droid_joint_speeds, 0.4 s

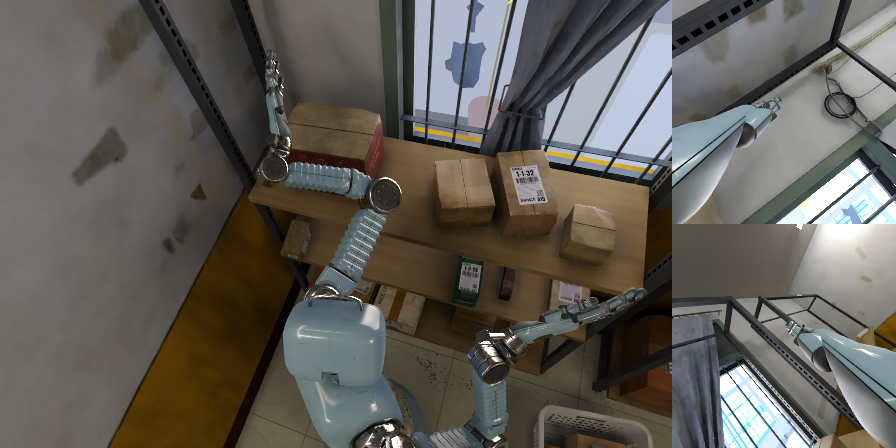R joints 40 15 -14 134 -17 -59 110, 522 -43 761, 54 82 17, 72 -56 41, 54, tips 57 141 61, 29 204 87, 5 218 91, -19 206 88, -45 176 76. L joints 88 49 70 120 -4 -100 32, 239 637 901, 98 3 17, 6 -98 -17, 54, tips 57 -140 60, 29 -204 87, 5 -218 91, -19 -206 88, -45 -175 76. Torso joints 561. Camera 54 -220 1683, 9 49 -87, 90 -42 -14

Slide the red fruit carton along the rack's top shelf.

[0.00, 0.00, 0.00, 0.00, 0.00, 0.00, 0.00, 0.50, 0.004, 0.000, 0.000, 0.000, 0.000, 0.000, 0.000, 0.000, 0.000, 0.000, 0.000, 0.000, 0.000, 0.000, 0.000, -0.11, 0.48, 0.71, -0.21, 0.43, -0.53, -0.47, 0.50, 0.000, 0.000, 0.000, 0.000, 0.000, 0.000, 0.000, 0.000, 0.000, 0.000, 0.000, 0.000, 0.000, 0.000, 0.000, 0.000]
